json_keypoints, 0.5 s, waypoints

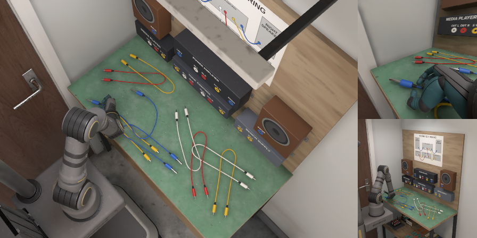R 353 276 -1, -26 63 -73, 93 37 0, 10, tips 15 24 91, 14 55 92, 6 37 62. Base. Camera 93 -473 1593, 26 28 -92, 73 -68 0
{"arm": {"points": [383.4, 199.6, 87.2, 338.9, 270.0, -0.5, 366.5, 281.1, -0.5], "thumb": [14.7, 23.7, 90.7], "index": [14.4, 55.3, 91.7], "middle": [5.6, 36.8, 62.2]}, "base": [0.0, 0.0, 0.000]}

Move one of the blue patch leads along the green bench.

{"arm": {"points": [393.2, 180.3, 114.0, 348.8, 250.8, 26.3, 376.2, 261.8, 26.3], "thumb": [14.1, 22.8, 91.1], "index": [14.6, 55.0, 92.2], "middle": [5.1, 36.9, 62.0]}, "base": [0.0, 0.1, 0.000]}
